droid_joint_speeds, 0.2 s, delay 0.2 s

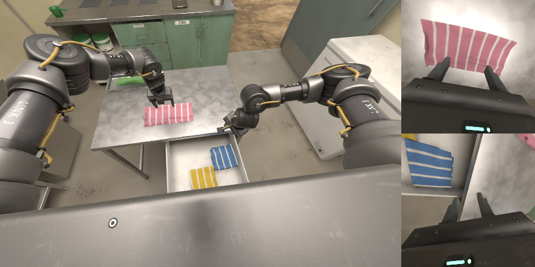R joints 75 34 -104 117 -67 -42 48, 477 -199 919, 37 5 -93, 80 49 34, 41. L joints 90 6 -121 64 -57 5 -28, 650 123 948, 17 -1 -99, 0 -100 1, 80. Torso joints 856. Base. Head -7 60. Camera 116 -8 1535, 49 -6 -87, -12 -99 0

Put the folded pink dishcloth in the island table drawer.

[0.00, 0.00, 0.00, -0.02, 0.01, 0.01, -0.03, 0.63, -0.37, -0.27, -0.18, -0.75, 0.19, 0.12, -0.26, 0.27, 0.000, 0.000, 0.000, 0.00, 0.00, 0.00]
